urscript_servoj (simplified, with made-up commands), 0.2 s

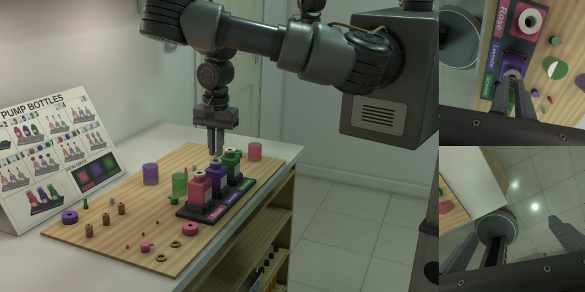R joints 130 40 -122 111 -75 27 156, 489 -311 298, 0 0 -100, 0 -100 0, 110. L joints 107 37 -115 125 -70 3 101, 436 251 149, 0 0 -100, 96 26 0, 11. Torso joints 804. Base. Camera -285 1118 595, 59 -72 -36, -77 -63 0
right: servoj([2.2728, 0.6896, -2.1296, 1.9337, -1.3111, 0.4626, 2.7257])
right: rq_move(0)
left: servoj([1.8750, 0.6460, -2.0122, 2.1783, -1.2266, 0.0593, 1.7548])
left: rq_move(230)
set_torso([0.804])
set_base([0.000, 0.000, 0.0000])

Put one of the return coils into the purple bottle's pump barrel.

left: servoj([1.8578, 0.6450, -2.0170, 2.1716, -1.2206, 0.0416, 1.7488])
left: rq_move(255)
set_base([0.000, 0.000, 0.0001])
